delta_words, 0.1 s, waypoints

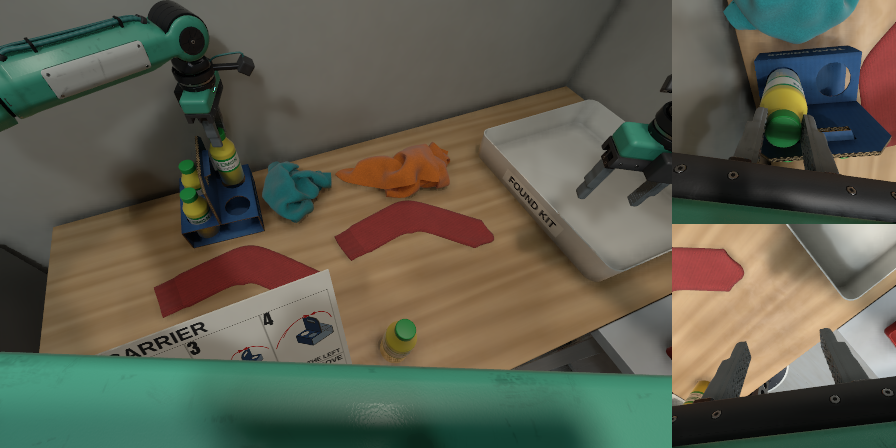R 447 416 337, 0 100 0, 98 0 -19, 70. L -250 470 541, 0 100 0, 3 0 -100, 33. Base. Camera 681, 0 83 56, 100 0 0

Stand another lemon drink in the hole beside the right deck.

R right 0 tipaway 0 L left 1 down 17 near 1 tipaway 0 close 33 B500500499
